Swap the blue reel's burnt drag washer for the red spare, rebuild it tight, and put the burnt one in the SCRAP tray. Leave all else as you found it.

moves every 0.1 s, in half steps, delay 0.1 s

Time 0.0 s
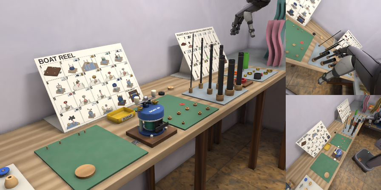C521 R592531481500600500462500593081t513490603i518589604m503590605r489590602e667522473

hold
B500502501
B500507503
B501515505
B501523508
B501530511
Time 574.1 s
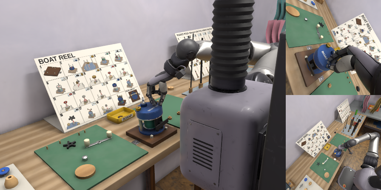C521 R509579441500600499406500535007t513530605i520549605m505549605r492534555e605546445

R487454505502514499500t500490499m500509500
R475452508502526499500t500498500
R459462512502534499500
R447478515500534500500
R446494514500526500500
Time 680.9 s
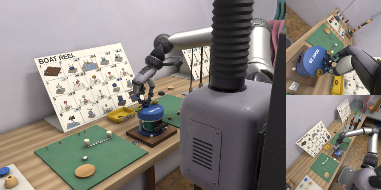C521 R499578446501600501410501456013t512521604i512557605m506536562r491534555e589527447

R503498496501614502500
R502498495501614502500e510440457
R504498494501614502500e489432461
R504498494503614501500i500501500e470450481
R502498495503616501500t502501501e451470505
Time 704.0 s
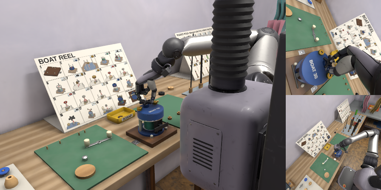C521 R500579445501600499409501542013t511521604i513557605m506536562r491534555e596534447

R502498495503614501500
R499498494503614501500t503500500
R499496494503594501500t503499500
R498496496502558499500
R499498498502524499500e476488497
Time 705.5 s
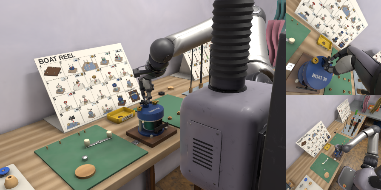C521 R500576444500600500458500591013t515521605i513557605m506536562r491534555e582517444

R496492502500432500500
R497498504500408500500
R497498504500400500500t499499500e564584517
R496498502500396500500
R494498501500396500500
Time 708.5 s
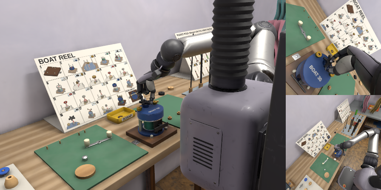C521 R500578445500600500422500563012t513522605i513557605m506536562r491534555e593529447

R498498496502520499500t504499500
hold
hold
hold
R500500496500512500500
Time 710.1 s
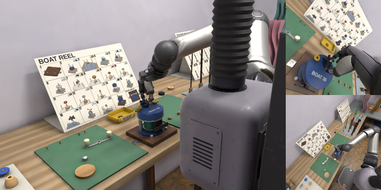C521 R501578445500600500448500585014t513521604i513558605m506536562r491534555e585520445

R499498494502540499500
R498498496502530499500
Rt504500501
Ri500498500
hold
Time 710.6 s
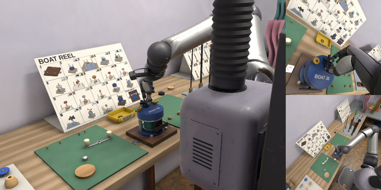C521 R501578444500600500469500595014t512521605i513558605m506536562r491534555e578515444

Rt505501500
R498500496500496500500i499497500
R498500496500476500500
R497500499500456500500i499497499
R497500499500458500500i500497499
hold
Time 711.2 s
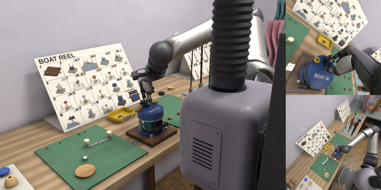C521 R501578444500600500459500591012t513522605i512557606m506536562r491534555e581517444

hold
Rt501500499
hold
Rt500500499
Ri500500499
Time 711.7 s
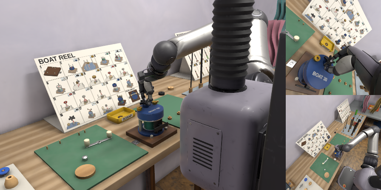C521 R500578444500600500449500586012t515521604i512556605m506536562r491534555e584520445

Rt499500500
R499490498
R499476498t499500501
R499462498t499502500i501498500
R499456498t499503500i501497500m500500498r500500498e508496494
R499462498t499500500i500501501m499500500r501500500
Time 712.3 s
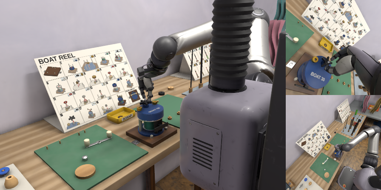C521 R500574444500600500449500586012t513522604i513556605m506536562r491534555e585519444

Rr500500501
Rm500500501r500500501
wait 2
Rt500498500i500502500
Rt499492501i499509501
Rt500484502i499521501
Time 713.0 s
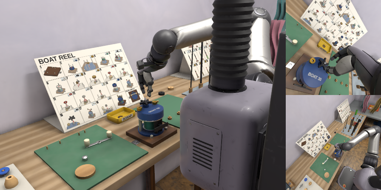C521 R500571444500600500449500586013t513521604i513558606m505536562r491534555e586518444

Rt500475500i500523500
Rt501478499i500522497
Rt501485498i501513497
Rt500490498
hold
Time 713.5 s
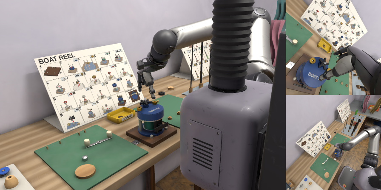C521 R500571444500600500449500586054t513494605i512586605m505536562r491534555e586518444

hold
R475498490500498500500t500508499i500493501
R449498479t500513496i500489497
R423512467500496500500t500516490i500489495
R407528462500496500500t500513488i500487487
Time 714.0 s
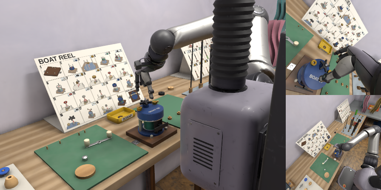C521 R497570443500600500449500586049t513497603i513582605m505536562r491534555e582516443

R401544458500496500500t500511490i500489489e379476496
R401554458500496500500t501511495i501490493
R402562457498494501500t501510498i501491498
R406566460t501505499i501495499
R414568463501494502500i500495500
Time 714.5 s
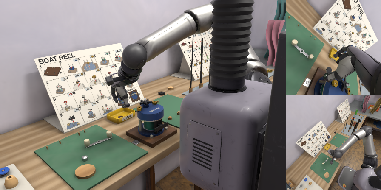C521 R476580434501600500446501584022t514516591i513564592m505536562r491534555e556510441

R426566468i500497500e402528489
R443562475501496502500
R457556481498496501500t500501500
R474550488i501497499
R485542492t500504499i501495498m500500498r500500498
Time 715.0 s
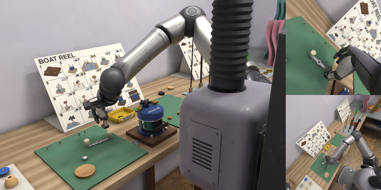C521 R461594428501600500443501582017t514518590i514559592m505536562r491534555e536515438

R494526496t500501500i500501500m500500501r500499500
Ri499502500m500500501r500500501
R499502498i499503501m500500501r500500501
hold
hold
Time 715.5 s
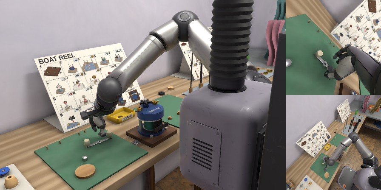C521 R459600427500600499443501582015t514520590i514559591m505536563r491534555e532518438

hold
R501498502503498501500
R500500504
R499504503
R498508501
R500512500
R500512500
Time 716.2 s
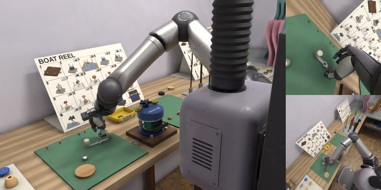C521 R459600428500600500442500581015t514520590i514559592m505536562r491534555e532518438

R500512500
R499512498
R499512498
R499514498
R501514497
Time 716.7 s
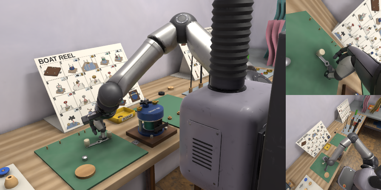C521 R459603428500600500442500581015t514520590i514559592m505536562r491534555e530519438

R501514497
R501512497
R500512500
R500512500
R500512500
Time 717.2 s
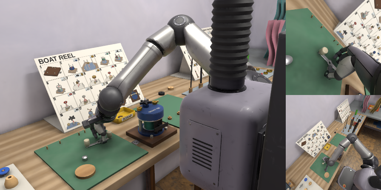C521 R459606428500600500442500581015t514520590i514559592m505536562r491534555e529521438

R499512498e496512506
R499512498
hold
R499498498
R501498497
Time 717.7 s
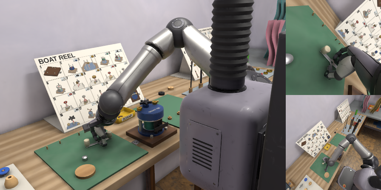C521 R459609428500600501442499581015t514520590i514558591m505536562r491534555e528523439

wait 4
Rt500501500i500499500
R500500500t501505500i501495500
hold
Ri500495500
Rt500502500i500495500
hold
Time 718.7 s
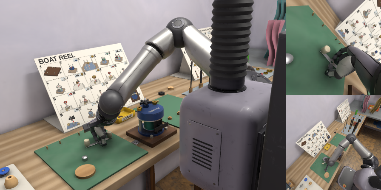C521 R459609428500600500442500581009t515524590i515554591m505536562r491534555e528522439

Rt499502500
Rt500499500i500499500
Rt500502499i501497499m500500498r500500499
Rm500500497r500500497
R499502498t501504498i501496498
Rm500500497
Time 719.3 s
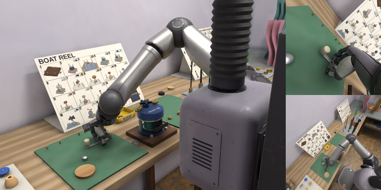C521 R459609428500600500442500581006t514525590i515551591m505536560r491534554e528522439

Rt500503499m500500497r500500498
Ri500496499r500500498
Rt500504499i500495498m500500497r500500498
R500502500t501504499r500500498
Rr500501498
Rm500501499
hold
Rr500501499
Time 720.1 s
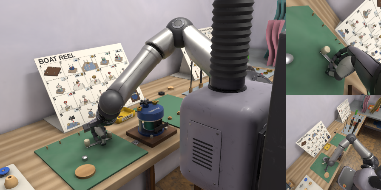C521 R459609428500600500442500581007t515525590i515551591m505537555r491535549e528522439

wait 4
R500494500
R502486499
R499478498
R499476498t501506498i501494498
R499482498
Rt500507497i501493497m500500499r500500499
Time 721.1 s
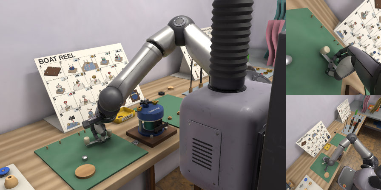C521 R459606428500600500442500581007t515525590i515551591m505537555r491536548e529521439

hold
hold
R501494497
R502484499
R504460500500498500500
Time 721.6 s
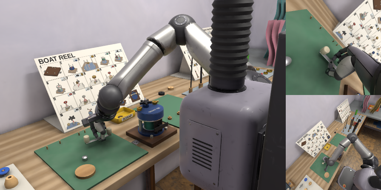C521 R459605428500600500442500581006t515525591i515551592m505537554r491536547e530520438

R510438502500496500500
R521420507e555468506
R533414512500496500500
R547416519500494500500
R559422524
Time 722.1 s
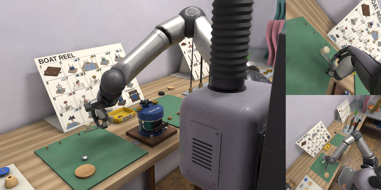C521 R462592429500600500440499580006t515525591i515551592m505537554r491536547e538514439

R569432526499494498500
R575440529e607496518
R582450533499494498500
R585458535
R587468535500496500500
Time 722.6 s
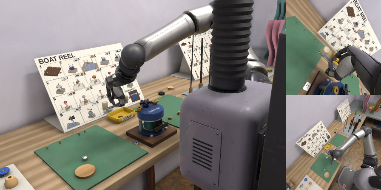C521 R477577436500600500437500578006t515525591i515551592m505537554r491536547e561511442

R584476534500496500500
R576486531500494500500
R564496526
R550506519
R536514513501498497500
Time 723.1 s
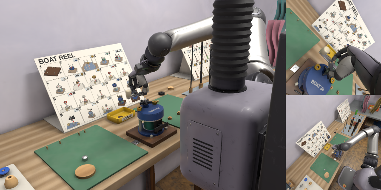C521 R495572443499600500434500575006t515525591i515551592m505537554r491536547e584519444

R521512507
hold
hold
hold
R496498497
hold
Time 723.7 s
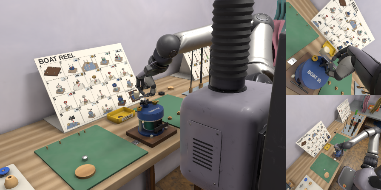C521 R500575445500600500433500575006t515525591i515551592m505537554r491536547e589523445

R496498496
hold
hold
R498502496e498506505
R499504498
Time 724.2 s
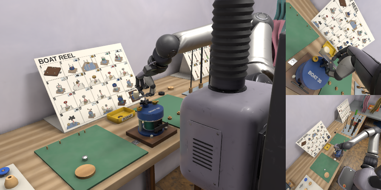C521 R499574445500600500433500575006t515525591i515551592m505537554r491536547e589522445

R499508498
R499508498
R499508498
R499508498
R499508498
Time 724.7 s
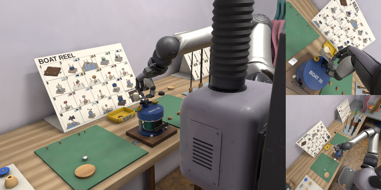C521 R499576445500600500433500575006t515525591i515551592m505537554r491536547e589523446

R499508498
R499508498t502507497m500500499r500501499
R499508498
R499508498
R498506496
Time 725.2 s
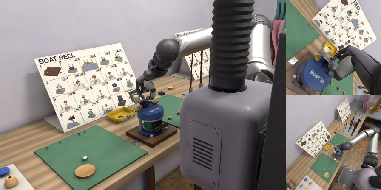C521 R499578445500600500433500575006t515525591i515551592m505537553r491536547e588524446

R498504496
hold
hold
Rt501505498i501495498
Rt500502499i500498499
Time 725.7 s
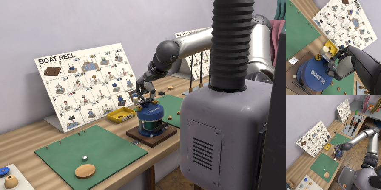C521 R499579445500600500433500575006t515525591i515551592m506537553r491537546e588524446

Rt500499500i500501500
Rt500497500i500502500
R499500498t500496500i500504500
Rt499494500i499507500m500500501r500499501
Rt499497500m500499505r500498505
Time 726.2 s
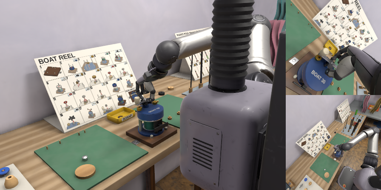C521 R499579445500600500433500575009t515523590i515553592m505537553r491537546e588524446

Rm500498506r500497505
Rm500499506r500498506
Rm500500505r500499505
R499496498
R499482498
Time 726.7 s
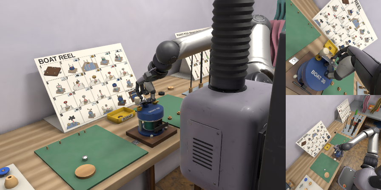C521 R499579445500600500433500575015t514520590i514558592m505536560r492533553e588524446

R499466498
R497454499
R499452498m500500501
R499450498
R499454498e504500498
